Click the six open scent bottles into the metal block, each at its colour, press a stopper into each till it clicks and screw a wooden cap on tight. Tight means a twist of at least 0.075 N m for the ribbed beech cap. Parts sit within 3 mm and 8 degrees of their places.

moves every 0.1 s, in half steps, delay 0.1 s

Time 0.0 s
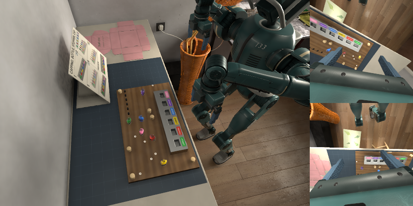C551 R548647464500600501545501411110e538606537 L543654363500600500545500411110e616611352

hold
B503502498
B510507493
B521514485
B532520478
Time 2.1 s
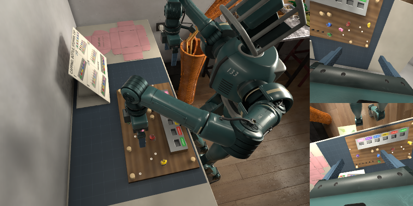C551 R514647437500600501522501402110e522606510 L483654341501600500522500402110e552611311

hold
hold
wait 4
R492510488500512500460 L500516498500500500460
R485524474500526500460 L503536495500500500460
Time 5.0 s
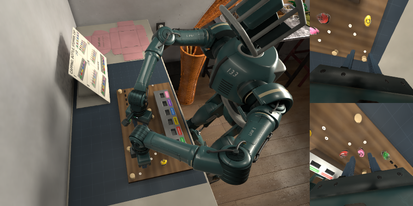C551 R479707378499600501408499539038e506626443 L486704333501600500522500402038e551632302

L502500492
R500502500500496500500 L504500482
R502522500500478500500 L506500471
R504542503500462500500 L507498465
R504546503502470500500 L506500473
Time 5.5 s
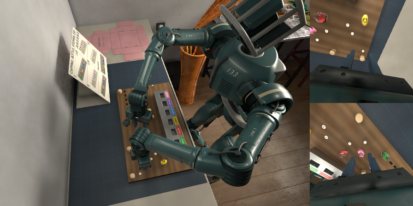C551 R479707378499600500407499536038e506627443 L486704331501600500522500402038e553632300

R502538500 L503500486
R500526500500498502500
R500516500500500500462 L502500498
R500508500500500500500e503498496
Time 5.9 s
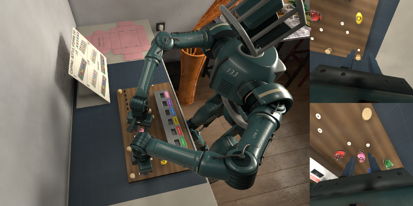C551 R479717378499600501402499520038e505632442 L487704326501600500522500402038e555632299

hold
hold
R500500500
hold
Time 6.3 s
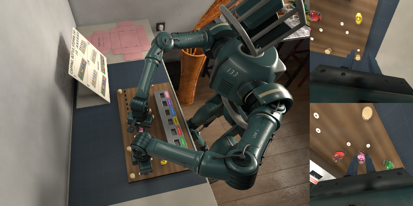C551 R479718378499600501402499520021e505632442 L487704326501600500522500402038e555632298

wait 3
R503490507
R507476516500496500500
R516454534500492500500
R524440554500490500500
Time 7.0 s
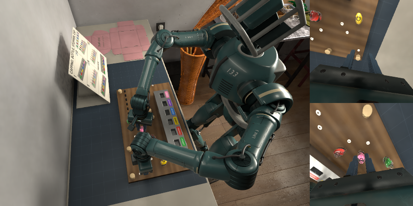C551 R480715381499600501402499518021e505630444 L487704326501600500522500402038e555632299

R532442574500486500500
R540456586500482498500
R546476595500480498500
R547492601500480498500e508460591
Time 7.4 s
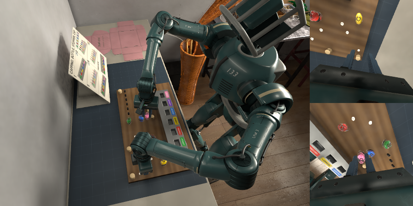C551 R486705394498600501400498509021e504617459 L487704326501600500522500402038e555632299

R548502606500478498500
R550506606502478498500
R550508608502478498500e513502607
R548506604500480500500e513524615
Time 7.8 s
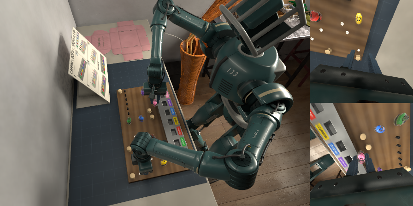C551 R498704418499600501400499492021e507611478 L487704326501600500522500402038e555632298

R543506592500482500500e517532609
R536504577502484498500e519532589
R523504549502490498500e513528558
R511502525e506520532
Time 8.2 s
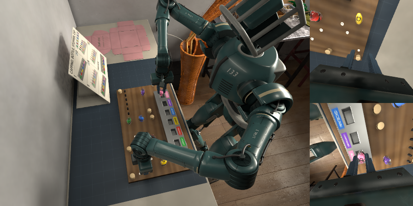C551 R506705435499600501402500479021e510616500 L487704326501600500522500402038e555632299

R504500509500498500500e502512511
hold
R498500500
hold
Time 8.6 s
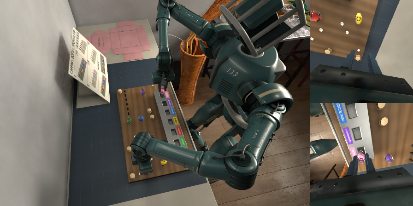C551 R507705437499600501402500478021e511619505 L487704326501600500522500402038e555632299

hold
hold
L493500515500494500500
L487502534500488502500
L477504565500480502500
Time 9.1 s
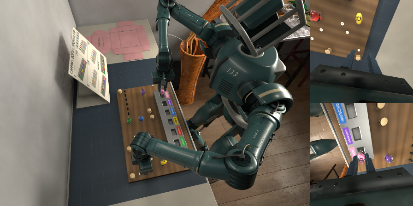C551 R507705437499600501402499478021e511619505 L487704327501600500523500403038e554632299

L470506588500472500500
L463506603500468500500e438494563
L462506609500466500500e439494571
L462506609500464500500e442498576
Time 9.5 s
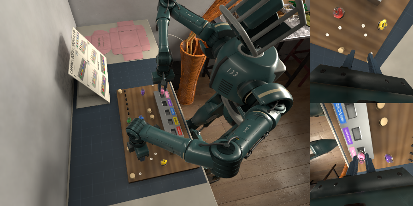C551 R507706437499600501402499478021e511619505 L482705341501600500538500407038e544632308

R500502500 L462506609500464500500
R500516500 L462506609500464502500
R498532500 L463506611500466502500
R498534500 L461506611502466502500
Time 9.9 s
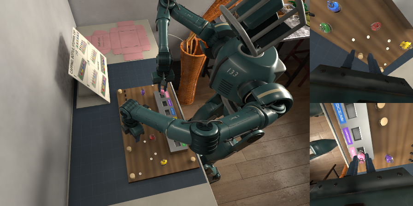C551 R507707437499600501402499478021e511619505 L473706366501600500563499422038e533632325

R500532500 L462506609502466500500
R502528500 L466504595500468500500
R500528500e491524494 L474504578500474500500
R500524500e492528498 L482504549500484502500
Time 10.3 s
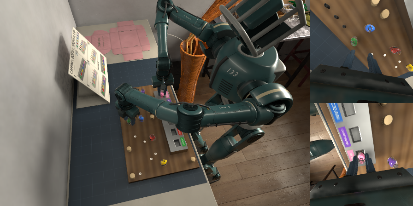C551 R506713437499600501402499478021e509623503 L466707386501600501578499437038e525637346

R500520500e494528501 L491502525502492502500
R498520502500500500500e496520501 L494502507
R498518502e496516497 L496502501
R498508502e500506502
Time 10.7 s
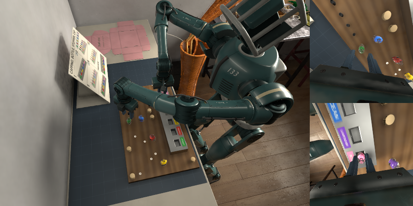C551 R507715437499600501402499478021e508626504 L464708396501600500584500446038e524638353

R498498502e502498500
R498496502
hold
hold
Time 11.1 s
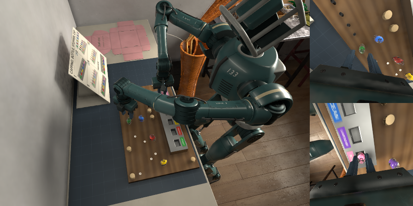C551 R507715437499600501402499478021e508626504 L463708396501600501584500446038e524639353

hold
L502520498500468500500
L505540497500442500500
L505548497498452500500
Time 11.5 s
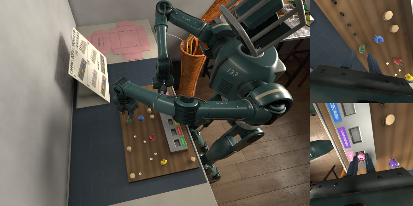C551 R507715437499600501402499478021e508626504 L463709396500600501588500452038e524639353

L500538498
L500526500
L500518500500500500462
hold
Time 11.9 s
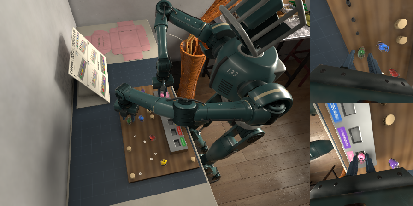C551 R507715437499600501402499478021e508626504 L464717395501600500596499472038e524643354

L500504500
hold
L500502500
hold
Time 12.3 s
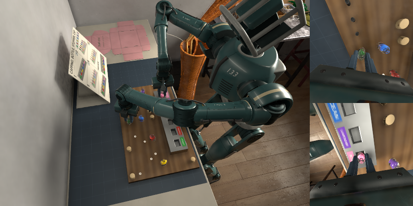C551 R507715437499600501402499478021e508626504 L464718395501600500596499472021e523644354

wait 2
R498496502500500500517 L500500500
L507492497
L516482491500496500500e505470476
L539468477500490500500e511450447
L562462466500486500500
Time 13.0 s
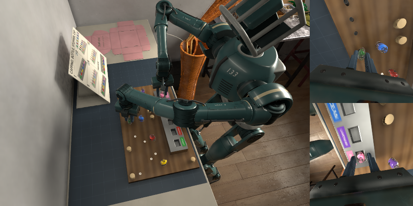C551 R506715437499600501402499478038e508626504 L465717394500600500596500473021e524641352

L582458455502480500500
R500498500 L594462448500478498500
R500486500 L599466445500476498500
R500470500 L601472443500476498500
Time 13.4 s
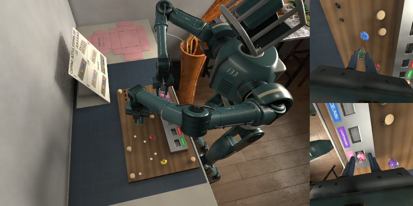C551 R506715437499600501402499478038e508626504 L478710387500600501599500484021e530628334

R497452493502496500500 L603482443500474498500
R489440484502490500500 L605492444500474498500e559466428
R471450460500472500500 L606500442498476498500e562472433
R455472438500456498500 L603504443498476498500e566480434
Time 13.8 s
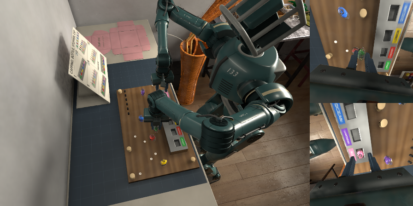C551 R505705436499600501403499475038e510622505 L502705374500600501600500504021e542620317

R441496417500440498500 L592506449500478498500e563490441
R432510403500432500500 L574504458500482500500
R428520400500428500500 L548502473500488500500
R430522400500430500500 L526502485
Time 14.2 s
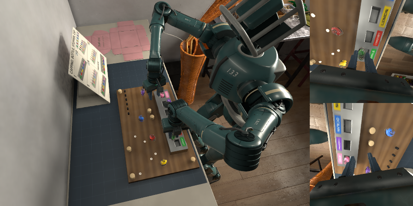C551 R494703420500600501420501440038e504623490 L521705363500600501598500519021e555617304

R438520412500438502500 L507502493498498498500
R450518427498448502500 L502500498
R466512454498466502500
R482506478500484502500
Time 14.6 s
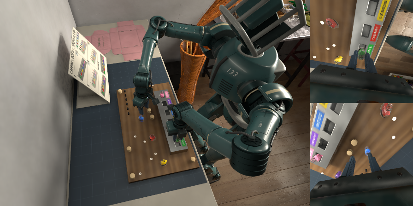C551 R481707401500600502454501411038e500631471 L524706361501600500598499521021e557617302

R491502492500494502500
hold
hold
hold
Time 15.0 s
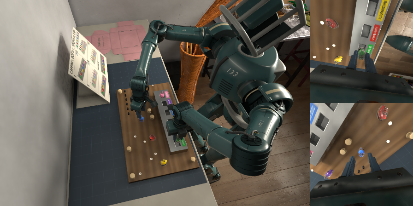C551 R479707398499600501461501408038e499632467 L524706362501600500598499521021e557617302

hold
L500516500e495518495
L500532500e490538490
L500536500e489534492
L500530498e492520498
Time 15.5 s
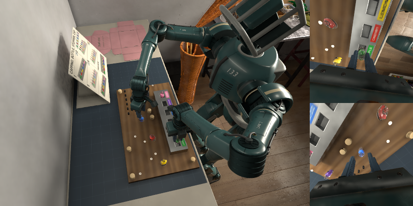C551 R479707398499600501461501408038e499632467 L524709362501600500598499521021e556621302

L500528500500500502500e492512500
L500528500
L500524500
L498520500e497522495
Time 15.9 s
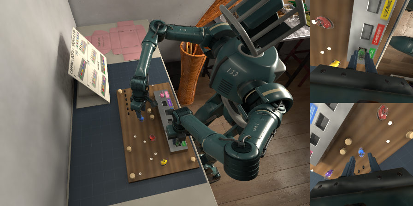C551 R479707398499600501461501408038e499632467 L525715362501600500598499521021e554624302

L498520500
L498518500
L498508500e501514494
L498498500
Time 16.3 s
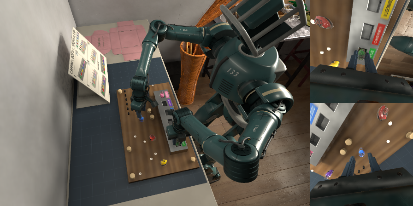C551 R479707398499600501461501408038e499632467 L525715361500600500598500521021e554626301

L498494500
hold
hold
hold
R498520502500508500500 L498494502502500500517
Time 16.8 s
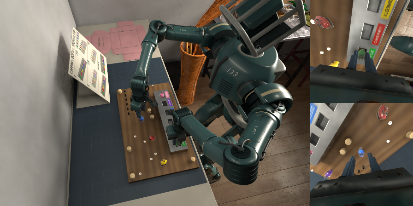C551 R479707398499600501461501408038e499632467 L525715361500600500598500521021e554627300

R497540504500514500500
R499548504500512500500
R500540502
R500528500
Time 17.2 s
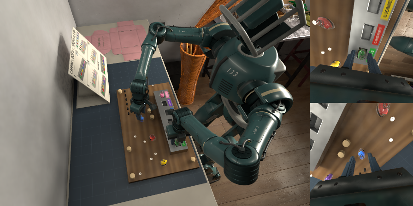C551 R479714399499600501455501411038e499636467 L524714362500600501598500521038e555627300

R500516500500500500462e501500496
R500508500 L500490500
R500504500 L500476498
L497460493500510500500
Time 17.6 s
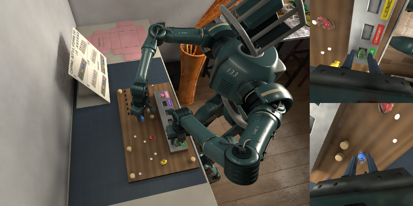C551 R479718399499600501455501411024e499637466 L524714362500600501598500521038e555627300

L491452486500526500500
L479464471498552500500
L469482459498576500500
L463500450500594498500e517512485
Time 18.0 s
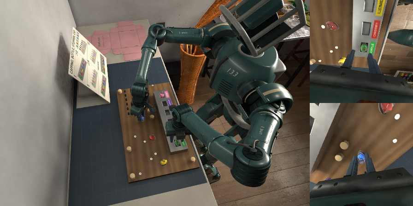C551 R479718399499600501455501411021e499637466 L522705358500600500600500502038e559624298

R502500500 L462508445500602498500e518516483
R508490502500506500500 L460510443500606500500e513516488
R520476504500514500500 L460510443500604502500e513516488
R547462511500534500500 L465510450498594500500
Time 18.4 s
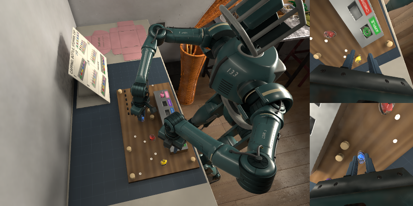C551 R479717399499600501454501411021e499636466 L514706348501600501578500437038e563627294

R576456517500554500500 L473508460498578500500
R597460524500572500500 L482504476500550500500
R609468524500582500500 L491502486500526502500
R607478524500578498500
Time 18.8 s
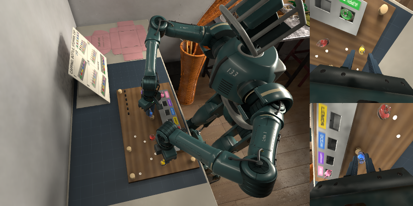C551 R493709402499600501426500433021e500628472 L508708339501600501533500406038e564630293

R593484523500568498500
R562492515500546498500 L500500502500500500500
R531496508500524500500
R512500502500510500500
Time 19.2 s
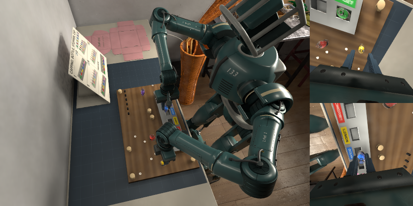C551 R512706406499600501403499474021e502621474 L508708339500600500529500404038e564630293

hold
hold
hold
hold
R500514500e499502496
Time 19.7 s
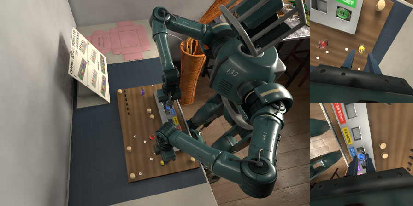C551 R513706407499600501402499478021e502620474 L508708339500600500529500404038e564630293

R500530500e496512491
R500536500e494518491
R500532500e495516493
R500528500e495514493
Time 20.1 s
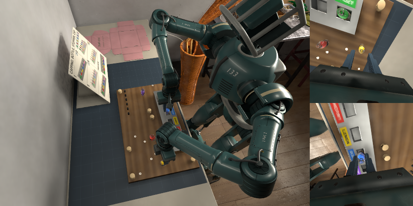C551 R513711407499600501402499478021e502622473 L508708339500600500529500404038e564630293

R500526500e495514495
R500522500e497510495
R500520502e497512495
R500520502e496512497
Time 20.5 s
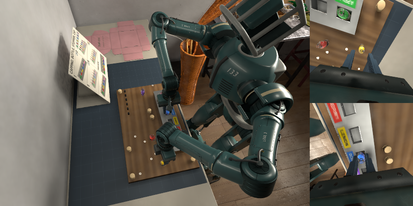C551 R513715407499600501402499478021e501625471 L508708339500600500529500404038e564630293

R500518502500500498500e498508498
R500508502
R500498502
R500494502
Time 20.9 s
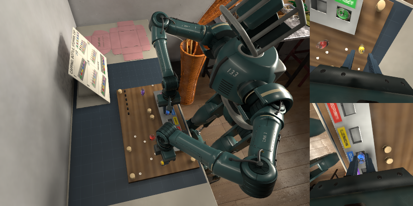C551 R513715407499600501402499478021e501624471 L508708339500600500529500404038e564631293

hold
hold
L500500500
R500494502500500500517 L500504500500496500500
L500522500500480500500
